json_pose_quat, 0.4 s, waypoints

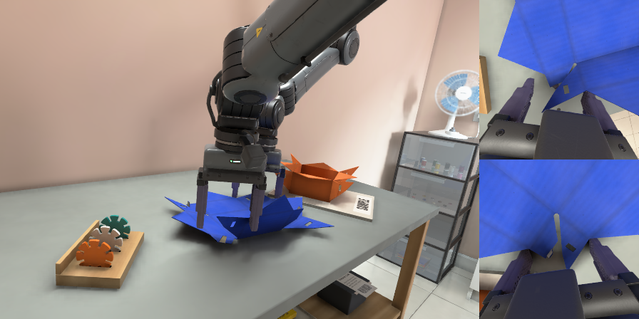R 174 -94 13, 0 0 -100, 99 11 0, 94. L 179 162 55, 0 0 -100, -94 -34 0, 78. Base. Camera 69 624 270, 21 -95 -23, -97 -24 11
{"right": {"position": [0.174, -0.094, 0.013], "rotation": [0.002, 0.668, 0.744, -0.001], "gripper": 0.094}, "left": {"position": [0.179, 0.162, 0.055], "rotation": [0.001, 0.818, -0.575, -0.001], "gripper": 0.078}, "base": [0.000, 0.000, 0.000]}

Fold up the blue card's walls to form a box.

{"right": {"position": [0.173, -0.094, 0.014], "rotation": [0.000, 0.666, 0.746, -0.001]}, "left": {"position": [0.181, 0.143, 0.061], "rotation": [-0.002, 0.878, -0.478, 0.000], "gripper": 0.038}}
